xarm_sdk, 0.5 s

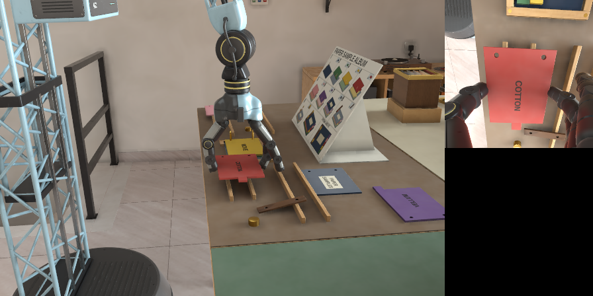R 559 -345 56, 0 0 -100, 100 7 0, 100, tips 0 -64 176, 30 101 174, 0 59 178, -30 95 176. Camera 526 -1330 448, -1 94 -34, 100 -1 -3
arm.set_servo_cartesian([559.1, -345.2, 56.1, 180.0, 0.1, 94.1])
arm.set_gripper_position(558)
arm.move_thumb(0.0, -63.9, 175.9)
arm.move_index(30.3, 101.1, 174.0)
arm.move_middle(0.0, 59.4, 178.1)
arm.move_ring(-30.3, 95.4, 176.2)

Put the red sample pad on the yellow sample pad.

arm.set_servo_cartesian([559.0, -339.6, 73.5, 180.1, 0.1, 94.0])
arm.set_gripper_position(477)
arm.move_thumb(0.0, -46.6, 176.0)
arm.move_index(30.3, 100.7, 174.3)
arm.move_middle(0.0, 34.3, 176.1)
arm.move_ring(-30.3, 94.7, 176.6)
